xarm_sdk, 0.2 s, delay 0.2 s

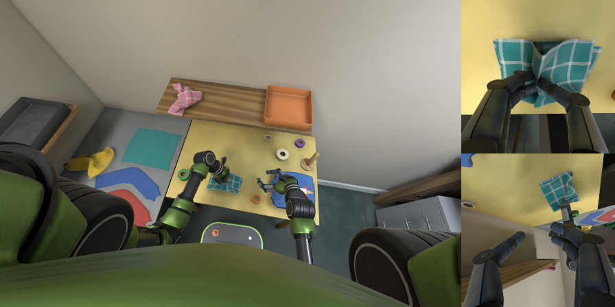R 382 -112 199, 43 63 -65, -82 57 0, 41, tips 0 -29 145, 12 28 146, -12 28 146. L 391 94 46, 0 0 -100, -17 -99 -1, 0, tips 0 7 142, 12 -9 145, -12 -7 144. Base. Camera 94 8 957, 45 6 -89, 13 -99 0
right.set_servo_cartesian([381.9, -111.8, 198.7, 179.7, 49.5, -125.0])
right.set_gripper_position(273)
right.move_thumb(0.0, -29.5, 145.4)
right.move_index(11.5, 27.9, 146.4)
right.move_middle(-11.5, 28.4, 146.3)
left.set_servo_cartesian([390.8, 93.9, 45.8, -179.7, -0.1, -9.5])
left.set_gripper_position(0)
left.move_thumb(0.0, 7.2, 142.1)
left.move_index(11.5, -8.9, 145.1)
left.move_middle(-11.5, -6.7, 144.2)
base.move(0.0, 0.0, 0.0)

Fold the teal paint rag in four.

right.set_servo_cartesian([381.9, -111.8, 198.5, 179.7, 49.5, -125.0])
right.set_gripper_position(278)
right.move_thumb(0.0, -29.4, 145.1)
right.move_index(11.5, 27.8, 146.4)
right.move_middle(-11.5, 28.6, 146.3)
left.set_servo_cartesian([390.9, 93.7, 53.5, -179.7, -0.1, -9.6])
left.move_thumb(0.0, -7.6, 134.9)
left.move_index(11.5, 6.0, 138.1)
left.move_middle(-11.5, 5.2, 138.8)
